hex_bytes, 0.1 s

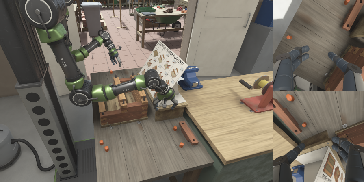R 166 630 717, 8 97 24, -99 5 13, 72, tips 0 -45 145, 12 44 147, -12 44 147. L -155 635 1261, 19 97 16, 66 0 -75, 50, tips 0 34 145, 12 -33 146, -12 -33 146. Base. Camera 1626, 0 59 81, 100 -1 0

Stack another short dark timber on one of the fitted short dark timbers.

8796ED89285886D7F66D98008008008008008008008008008008008008008008009B2800800800800800800800800800800800800
